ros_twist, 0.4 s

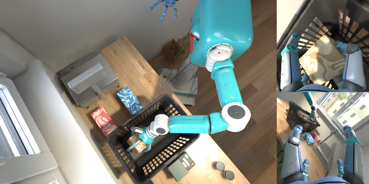R 344 13 369, 25 97 -7, 97 -25 1, 126, tips 0 -73 123, 72 0 123, 0 72 123, -72 0 123. L 381 727 206, 43 43 -80, 71 -71 0, 83, tips 0 47 123, 75 0 121, 0 -49 123, -75 0 121. Camera 382 718 1084, 4 -29 -96, -99 -14 0

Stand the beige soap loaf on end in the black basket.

right_twist: {linear: {x: 0.000, y: 0.000, z: 0.000}, angular: {x: 0.00, y: 0.00, z: 0.00}}
right_gripper: {position: 0.126}
right_thumb: {thumb_x: 0.000, thumb_y: 0.000, thumb_z: 0.000}
right_index: {index_x: 0.000, index_y: 0.000, index_z: 0.000}
right_middle: {middle_x: 0.000, middle_y: 0.000, middle_z: 0.000}
right_ring: {ring_x: 0.000, ring_y: 0.000, ring_z: 0.000}
left_twist: {linear: {x: 0.002, y: 0.002, z: -0.095}, angular: {x: 0.00, y: 0.00, z: 0.00}}
left_gripper: {position: 0.068}
left_thumb: {thumb_x: 0.000, thumb_y: 0.000, thumb_z: 0.000}
left_index: {index_x: 0.000, index_y: 0.000, index_z: 0.000}
left_middle: {middle_x: 0.000, middle_y: 0.000, middle_z: 0.000}
left_ring: {ring_x: 0.000, ring_y: 0.000, ring_z: 0.000}
